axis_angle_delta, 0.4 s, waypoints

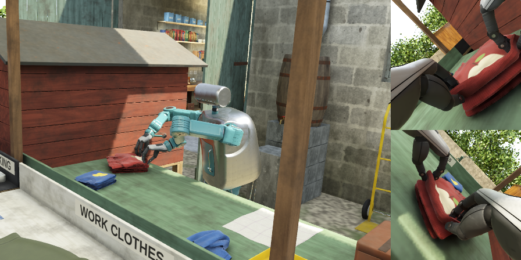R 533 -155 61, 25 21 -94, 71 62 33, 2, tips 20 40 123, 23 58 125, 4 57 125. L 526 -9 61, 46 -1 -89, -89 1 -46, 4, tips 13 -38 124, 20 -57 125, 4 -58 126. Base. Camera 984 2136 718, -32 -93 -20, -95 31 6

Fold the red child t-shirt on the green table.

right position: 0.2 0.0 -0.2; rotation: -0.51 0.64 0.58 0.9; gripper: 0.0; thumb: -0.2 1.8 -0.7; index: -0.3 -1.4 -0.6; middle: 0.0 -0.6 -0.3
left position: 0.2 0.0 -0.1; rotation: 0.09 1.00 0.00 1.5; gripper: 0.0; thumb: 0.4 -2.0 -0.8; index: 0.0 1.3 -0.6; middle: 0.0 0.8 -0.4
base: 0.0 0.0 0.0
